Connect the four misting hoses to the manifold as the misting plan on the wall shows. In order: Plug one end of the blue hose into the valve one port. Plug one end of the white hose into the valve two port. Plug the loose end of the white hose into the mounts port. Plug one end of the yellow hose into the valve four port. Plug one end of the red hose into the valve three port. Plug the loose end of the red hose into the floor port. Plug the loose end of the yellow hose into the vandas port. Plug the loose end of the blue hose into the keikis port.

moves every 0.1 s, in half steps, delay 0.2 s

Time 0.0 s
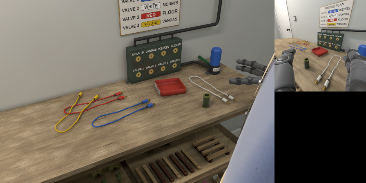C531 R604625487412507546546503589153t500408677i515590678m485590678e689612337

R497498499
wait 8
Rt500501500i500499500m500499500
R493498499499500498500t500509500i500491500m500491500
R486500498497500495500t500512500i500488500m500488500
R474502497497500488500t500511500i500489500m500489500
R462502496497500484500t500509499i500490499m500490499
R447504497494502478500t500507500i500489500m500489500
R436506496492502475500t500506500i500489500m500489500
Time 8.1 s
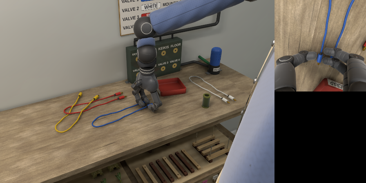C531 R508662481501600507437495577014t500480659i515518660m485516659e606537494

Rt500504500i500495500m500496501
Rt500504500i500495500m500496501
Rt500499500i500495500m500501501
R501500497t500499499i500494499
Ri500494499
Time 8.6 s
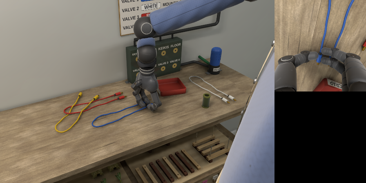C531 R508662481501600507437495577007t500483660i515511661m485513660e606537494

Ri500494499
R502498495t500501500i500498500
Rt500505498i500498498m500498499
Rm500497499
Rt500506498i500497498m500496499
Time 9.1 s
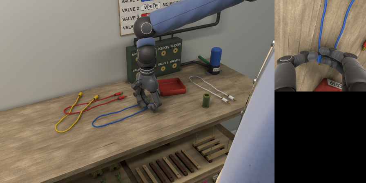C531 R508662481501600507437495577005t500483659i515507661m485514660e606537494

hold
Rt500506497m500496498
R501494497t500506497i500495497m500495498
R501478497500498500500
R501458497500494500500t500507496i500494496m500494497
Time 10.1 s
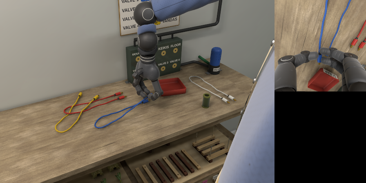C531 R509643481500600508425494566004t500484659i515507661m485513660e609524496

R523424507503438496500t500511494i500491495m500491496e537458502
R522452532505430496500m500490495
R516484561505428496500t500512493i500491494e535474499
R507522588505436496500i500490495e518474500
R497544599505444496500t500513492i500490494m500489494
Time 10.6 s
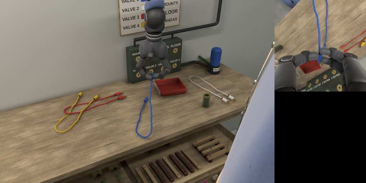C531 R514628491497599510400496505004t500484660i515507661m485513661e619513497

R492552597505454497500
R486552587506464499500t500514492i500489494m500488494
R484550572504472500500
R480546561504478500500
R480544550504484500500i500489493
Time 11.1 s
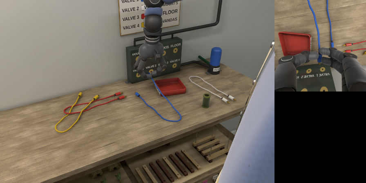C531 R511641514495599511404499470003t500484660i515506661m485513661e616515497

R478538542504488500500t500515491
R480530536503492501500
R483522528503494501500
R488510521
R491500513
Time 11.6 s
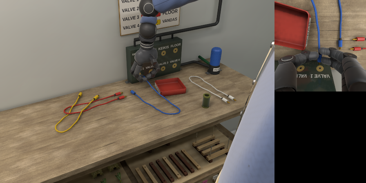C531 R505652527494599513409500459003t500484660i515506661m485513661e608520497

R495496507
hold
hold
hold
R499498498497498499500
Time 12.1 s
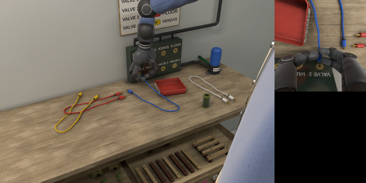C531 R504652529494599513409500460003t500484660i515506661m485513661e606520497

R498498501496496497500
R495498504497496499500
R494498505497498499500
R496496506
R495496509
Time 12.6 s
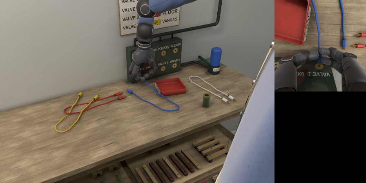C531 R503653530495599510410500457003t500484660i515506661m485513661e604520497

R495496509
R495496507
hold
R498496501
R498496501
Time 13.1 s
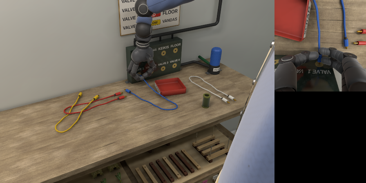C531 R502653533495599510410500457003t500484660i515506661m485513661e602521497

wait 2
R496494502
R497492504500498500500
R495492507
R492492511500498500500
R491492513503496501500m500487493
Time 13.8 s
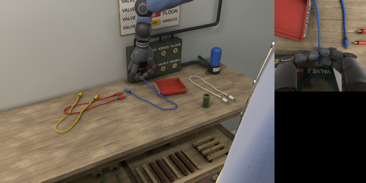C531 R502652534495599510410500456003t500484660i515506661m485513661e601521497

R491492518503496501500
R488492521501496502500
R488494521500496500500
R489496523
R488496521
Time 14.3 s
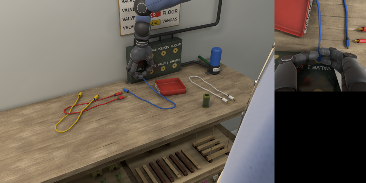C531 R501652535495599509411500454003t500484661i515506661m485512661e599521497

R493496512503502501500
R497494504503504501500
R498494501
R498494501501500502500
hold
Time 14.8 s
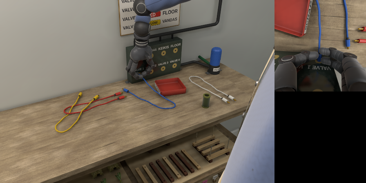C531 R501652535496599510411501455003t500484661i515506661m485513661e599521497

hold
R499494498
R502496495m500488494
R502496495t500510493i500496496m500493496
R500496496t500500496i500508499m500503498
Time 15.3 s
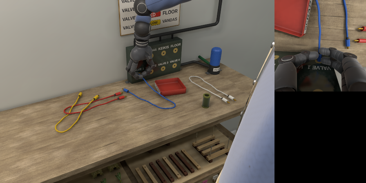C531 R501652535495599510411500455003t500484661i515506661m485512661e601521497

Rt500493499i500516499m500510499
R500494496t500491500i500517500m500511500
Rt500491500m500509501
Rt500496499i500505500
Ri500501500m500501500
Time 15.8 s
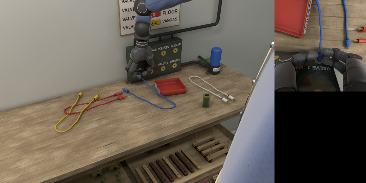C531 R501652535495599510411500455021t500477660i515520660m485521660e601521497

Rt500501500
R502496495
R507486483
R513474472
R523462456500496500500e528480502
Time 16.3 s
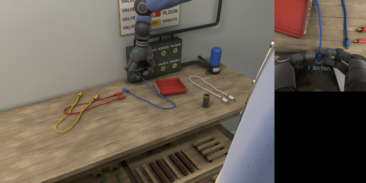C531 R502650533495599510411500455025t500476659i515523660m485523660e602520497

R537454444499486498500
R558462445499460494500
R577478452500432491500
R585492461499416489500
R584498468499410489500e561484493
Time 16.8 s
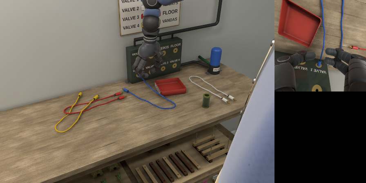C531 R515642521495599510428503430025t500476659i515523660m485523660e618513497

R584500468499408489500e558478492
R584500466497408490500
R583500469497410490500
R585500470497410490500
R583500469497412493500
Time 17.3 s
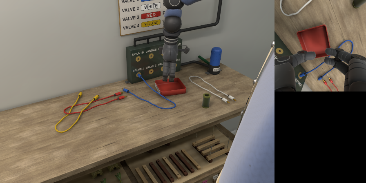C531 R541643512499600506517506402025t500476659i515523660m485523660e637508494

R583500469497412493500e564490480
R583500469497410493500e561488479
R579498471497412493500
R579500471495414494500
R579500471494416496500
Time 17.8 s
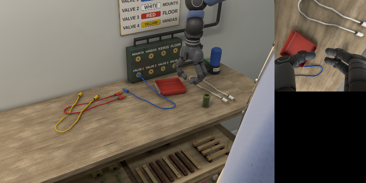C531 R562643505501600503581501442025t500476659i515523660m485523660e656506488

R579500471494416496500
R581498470496414495500
R576500470494414496500
R576502470492414497500
R565508473495426498500
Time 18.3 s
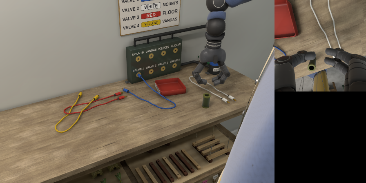C531 R585644498504600500598496520025t500476659i515523660m485523660e675507479

R551516477496438500500
R530522483496460500500
R506524490499484498500
R496518495
R495506498
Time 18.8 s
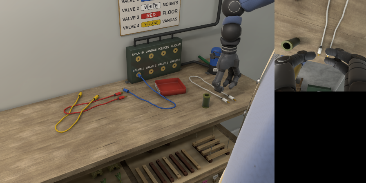C531 R596650493505600498577497564025t500476659i515523660m485523660e682508474

hold
hold
hold
R501498497
R502512499500504500500e493496508
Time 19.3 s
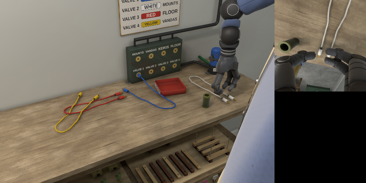C531 R596651493506600498577497564025t500476659i515523660m485523660e681508475

R504526500500506500500
R503534501500506500500
R505540497500506500500
R504532498
R503522496t500504500i500496500m500495500
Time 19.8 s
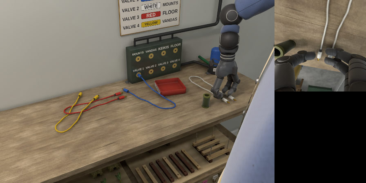C531 R596659493506600497580497560025t500476659i515523660m485523660e677508477

R501512497t500505500i500495500
R501508497i500495500
R501508497t500503500i500495500m500497502
Rt500503500i500495500m500497502
Rt500503500i500495500m500498502
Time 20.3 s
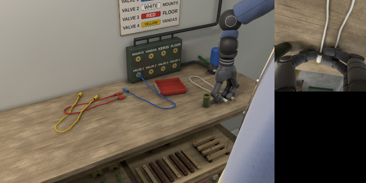C531 R596662493506600498580496560014t500480659i515518660m485515658e675509478

R503504496t500504500i500495500m500498502
Rt500504500i500495500m500498502
R500504496t500500499i500495500m500503502
Ri500495500
R500502496t500499499i500495500
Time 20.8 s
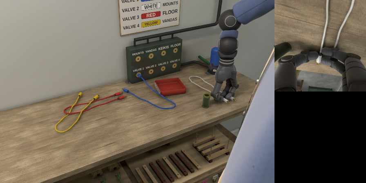C531 R596662494507600498580496560007t500483660i515512660m485513659e675509478

Ri500495500
Ri500495500
Rt500503499i500498499m500501501
Rt500505498i500498498m500499500
Ri500498498
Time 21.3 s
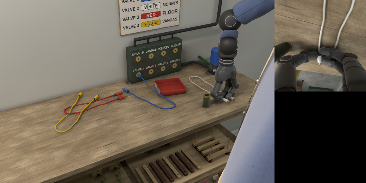C531 R596662494506600498580496559006t500483659i515506661m485514659e675509478

Rt500505498i500497498m500498500
R503498496
R505486497499502503500t500506497i500496497m500497500
R508472498499506503500i500495497
R508450498501520502500t500507497m500496499
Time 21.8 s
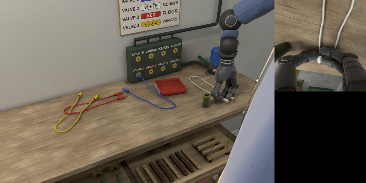C531 R597661494506600497581497559005t500484659i515507661m485515659e677509477

R508434498503534501500t500507496i500494497m500495498
R506424499504546500500t500508496
R500420509504556500500t500509495i500493496m500494497
R484428528504566500500i500492496
R465442548504574500500m500493497
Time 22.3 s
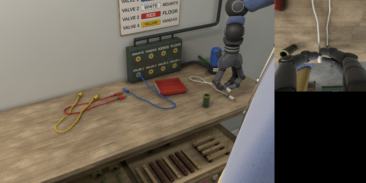C531 R598642496503600499598497521004t500484659i515507661m485515660e687507470

R445460569504578500500t500510494
R434474583504578500500i500491495m500492496
R426482587505576502500t500511494
R425484588506576504500t500512493i500490495m500491496e422492546
R428484586506578504500e420488545
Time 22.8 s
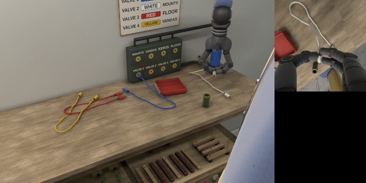C531 R581634517502600501586499449004t500484660i515507661m485514660e674505479

R426484582506578504500t500513492i500489494m500490495
R424488563506578504500
R423494542504578505500t500514491i500489493
R418502520505578506500m500489495
R420508499505578506500
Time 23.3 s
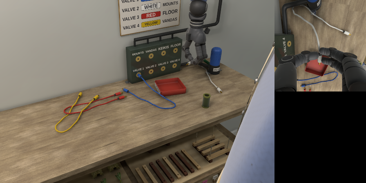C531 R561632535500600503534503406003t500484660i515506661m485514660e653504489

R416508487503578507500e434512521
R414510484503578507500e434512519
R415512481503578507500e433518517
R417516480502578508500e434528514
R425522487503576510500e441530511
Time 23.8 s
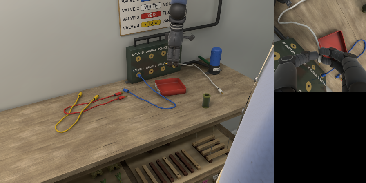C531 R538636533498600507461506408003t500484660i515506661m485514660e635508494

R439534494502572508500e448530507
R457542503500562509500
R473546509502550508500
R485546516501540506500
R490536520500530504500
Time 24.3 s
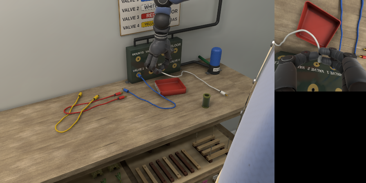C531 R523647533497599509414502449003t500484660i515506660m485514660e621516496

R491522518502516504500
R493506512503506501500
R497498508
hold
hold
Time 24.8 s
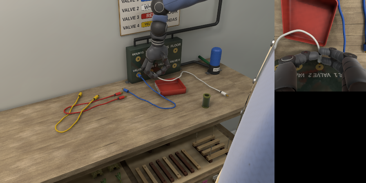C531 R520653538496599510407500463003t500484660i515506660m485514660e617520496

hold
R500496500501496502500
R501496502501494502500
R501496502500494500500
R499496503500494500500
R498496505
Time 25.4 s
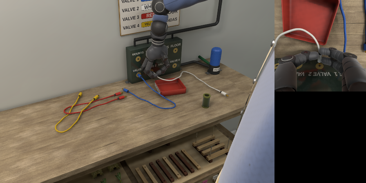C531 R520653539495599511408500460003t500484660i515506660m485514660e618520496

R497496508
R495496507
R495496504
R497496504
R497496504
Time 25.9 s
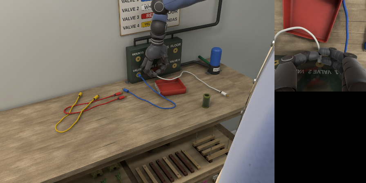C531 R520653541495599510409500458003t500484660i515506660m485514660e616520496

hold
hold
R497496504
R496494506
R494494510500498500500
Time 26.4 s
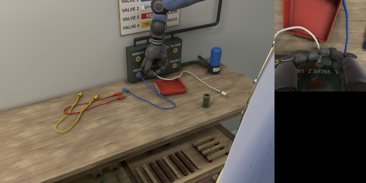C531 R519653541495599510409500458003t500484660i515506660m485514661e616520496

R493496512
R492494515501498502500
R491494518501496502500
R487494524e472498502
R487496524502498499500
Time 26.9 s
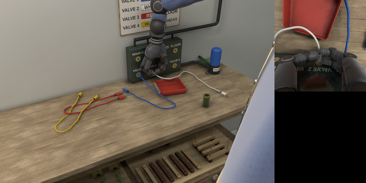C531 R518652543494599510411499455003t500484660i515506660m485514661e614520496

R487496524503498501500
hold
R494496514501502502500
R495496504503504501500
R497496504
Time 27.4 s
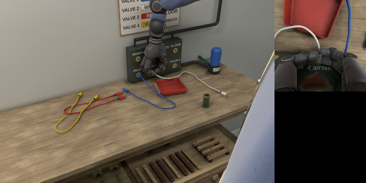C531 R518652544495599509411499455003t500484660i515506660m485514660e613520497

R497494504
hold
hold
R499494498
R500496496i500489494
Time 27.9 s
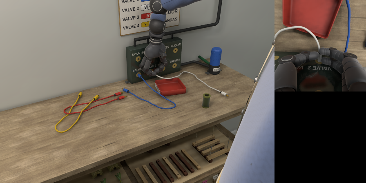C531 R518652544495599510410500455003t500484660i515506660m485514660e614519497

R500496496t500509493i500496496m500494496
Rt500499497i500508499m500503499
Rt500492499i500516500m500509500
Rt500490500i500516500m500510500
Rt500492501
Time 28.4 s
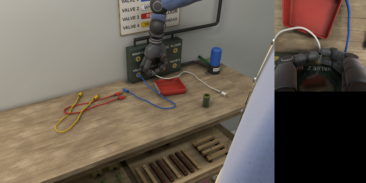C531 R518652543494599510410500456009t500483658i515512659m485516659e614519497

Ri500505500m500503500
hold
hold
R506488486
R514476473500496500500t500501500
R517466463499478498500
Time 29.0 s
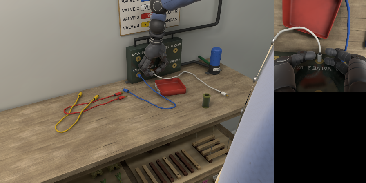C531 R518652543494599510410500455026t500475659i515523660m485523660e616519496

R523460456500460496500
R534464455501440493500
R548472457500424491500e539472497
R562484463499418489500
R569492469499416489500
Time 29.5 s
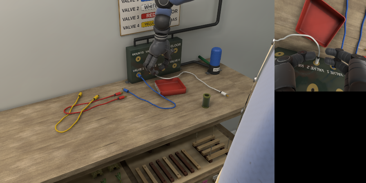C531 R526644533495599509433503426025t500476659i515523660m485523660e627512496

R573498471498414492500
R574498473498414492500
R575500472498412492500e551488486
R574500473497414493500e548488485
R574500473497412495500e554488483
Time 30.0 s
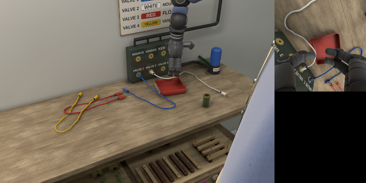C531 R546643525497600506510506401025t500476659i515523660m485523660e643508492

R572500474497414495500
R575500472497412495500
R574498473498414496500
R574500473496414497500
R574500473496414497500
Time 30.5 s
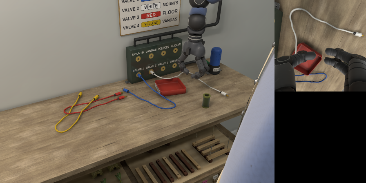C531 R569644518499600502586501448025t500476659i515523660m485523660e660506486

R572500474496416497500
R569500473496418497500e546496476
R567500474495418498500
R566502477496418500500
R557512479496428500500
